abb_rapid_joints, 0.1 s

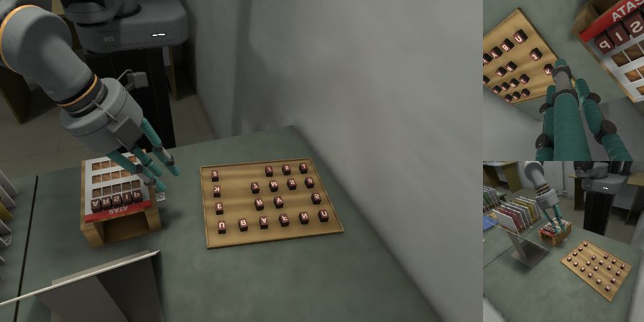R joints 17 -11 41 98 17 56 -43, 603 34 134, 0 40 -92, -2 -92 -40, 31. Torso joints 764. Camera 1000 28 562, -65 27 -71, 34 94 5
MoveAbsJ [16.8,-11.2,40.5,98.0,17.0,56.4,-42.6], vmax, fine, tool0;
g_MoveTo 30.6;
Set_torso [763.9];

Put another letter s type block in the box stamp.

MoveAbsJ [12.2,-12.7,39.9,99.4,20.0,53.0,-37.2], vmax, fine, tool0;
g_MoveTo 37.5;
